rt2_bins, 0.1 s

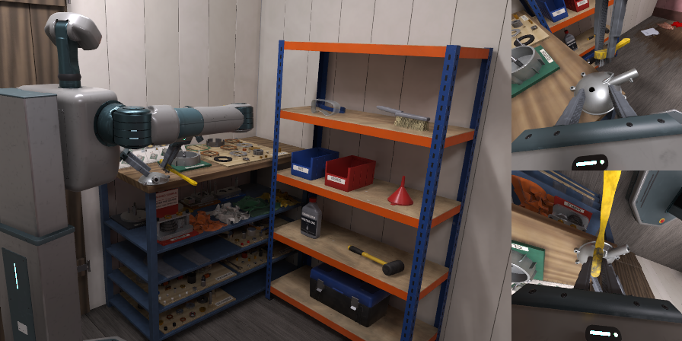R 588 102 949, -9 47 -88, -100 -3 9, 21. L 559 190 906, 47 -60 -65, -78 -63 0, 58. Base. Camera -822 -1152 1470, 84 47 -28, 50 -86 4

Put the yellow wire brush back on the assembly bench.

0 132 114 132 141 125 136 254 128 128 128 128 128 128 140 128 128 128
